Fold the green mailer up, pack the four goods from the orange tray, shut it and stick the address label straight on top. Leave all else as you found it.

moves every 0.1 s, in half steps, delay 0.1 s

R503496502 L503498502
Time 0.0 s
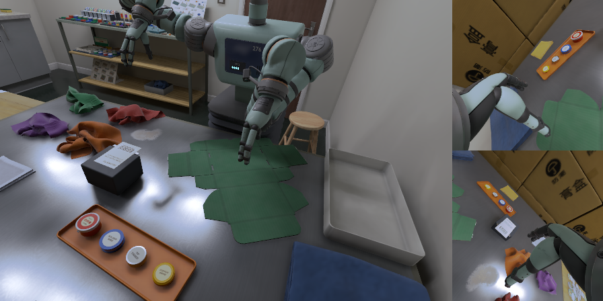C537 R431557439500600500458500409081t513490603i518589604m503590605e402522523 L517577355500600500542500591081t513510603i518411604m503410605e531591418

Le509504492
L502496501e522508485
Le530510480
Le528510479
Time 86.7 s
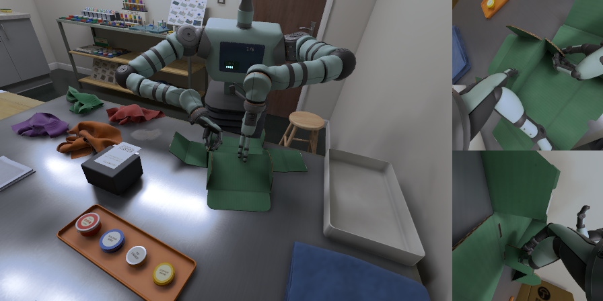C537 R493621411497562422600499496003t510527604i516543606m503543604e404584473 L522608414509584553513446583081t513531589i523379579m504367579e591549435

Rt502485500i500518500m500516501 Li497505507m508512514
Rt502484501i501518500 Lm507514516
Rt501491500i502513499m500513500 Li496508510
Rt500497500 Li495510511m506514516
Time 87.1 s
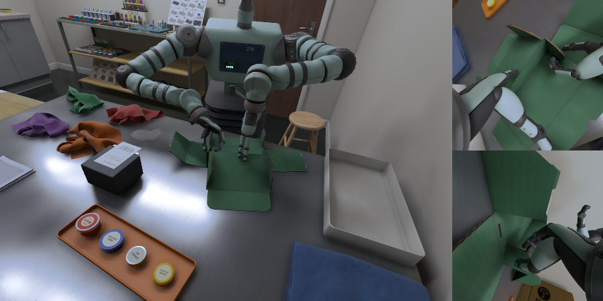C537 R493621411497562422600499496034t512513604i516561606m503559605e404584473 L522608414509584553513446583081t513531589i523377579m504366579e591549436

Rt500501500 Li495506507m505513515
Li496501501m505511513
R500498500 Li497496495m506509510
Li498495493m507507509
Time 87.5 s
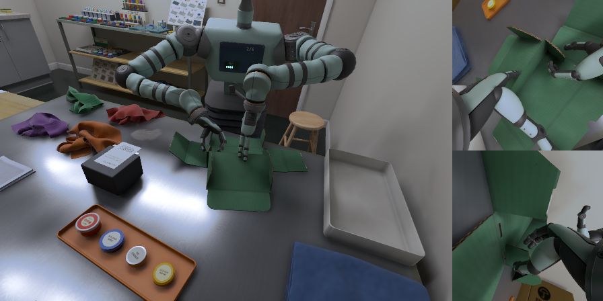C537 R492621411497562422600499496040t512513604i518565605m503565605e404584473 L521608414509585553513447583081t513531589i522378580m503367580e591549435

Li499495493m508506507
R499492497503500502500 Li501496493m508505507
R497478496 Li504498496m508507509
R495466504509498500500 Li506500499m508509512
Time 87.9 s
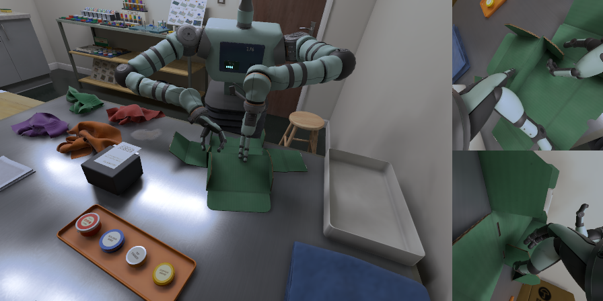C537 R492619410497563422600500496040t512513605i518565605m503565605e404581472 L522609414509584554513446583081t513531589i521373572m504363573e591549435

R492456518518496501500 Li507501502m508512517
R489456533525492500500 Li507503504m507512517
R487462543532488500500 Li506505507m506512517
R489470551537490500500 Li503509512m504512517
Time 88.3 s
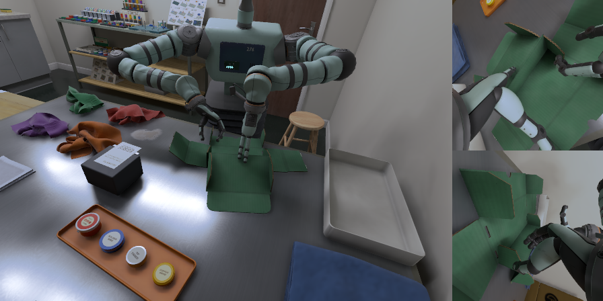C537 R490610417501576435600501502040t512513605i518566605m503565605e400565470 L522609414509584554512446583081t513531589i526373572m505363573e591549435

R493478561537492500500 Li500512515m503512517
R501488572538496501500 Li497512515m501512517
R507498582538498501500 Li496512515m500512517
R509514574534498501500 Li495512514m500513516
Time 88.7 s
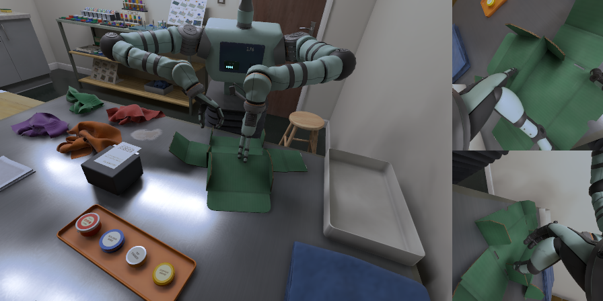C537 R490608434502591458600500506040t512513605i518566605m503565605e398555471 L521608414509584553513446583081t513531589i523376577m503365577e591549435

R507530552525500500500 Li495513514m501513516
R505544528513500501500 Li496510511m503512515
R503548511 Li498508508m505510512
R503536504 Li500506507m507508510
